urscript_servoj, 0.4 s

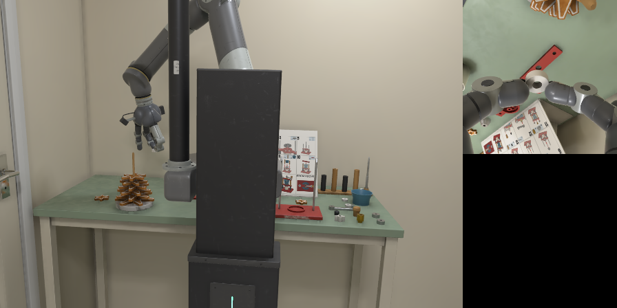R joints -30 18 32 116 -48 63 25, 365 352 221, 22 -14 -97, 77 63 8, 14, tips 0 -23 158, 30 94 176, 0 15 160, -30 95 176. Torso joints 837. Base. Camera -1032 -82 491, 98 10 -19, 11 -99 2
servoj([-0.5171, 0.3199, 0.5641, 2.0317, -0.8413, 1.0932, 0.4405])
rq_move(231)
set_thumb([0.000, -0.023, 0.158])
set_index([0.030, 0.094, 0.176])
set_middle([0.000, 0.015, 0.160])
set_ring([-0.030, 0.095, 0.176])
set_torso([0.837])
set_base([0.000, 0.000, 0.0000])

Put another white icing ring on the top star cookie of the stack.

servoj([-0.6144, 0.4049, 0.5888, 1.8819, -0.9026, 1.1792, 0.3581])
rq_move(255)
set_thumb([0.000, -0.018, 0.155])
set_middle([0.000, 0.009, 0.157])
set_base([0.000, 0.000, 0.0005])
